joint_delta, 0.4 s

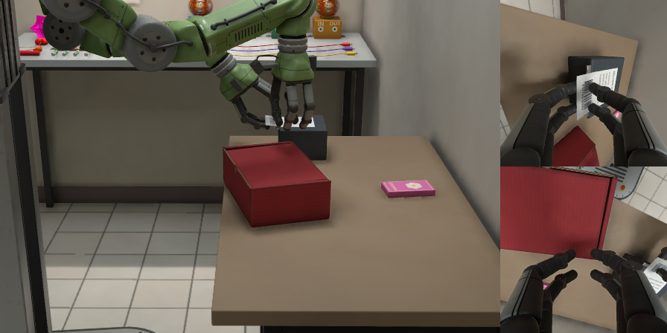R joints -15 2 38 68 126 140 34, 508 -81 139, 0 0 -100, -30 95 0, 21, tips 18 -18 147, 18 18 147, -18 18 146, -18 -18 147. L joints -14 -33 34 93 156 64 -8, 488 117 85, 64 -7 -77, 76 -9 64, 12, tips 19 15 146, 18 -14 147, -18 -14 147, -18 16 147. Torso joints 794. Base. Camera 265 -1606 625, 10 93 -36, 99 -10 0

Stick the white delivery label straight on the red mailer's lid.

R500500500500500499500499t500500500i500500500m500500500r500499500 L501501492502507472511488t500492500i500509500m500509500r500492500 B500500500
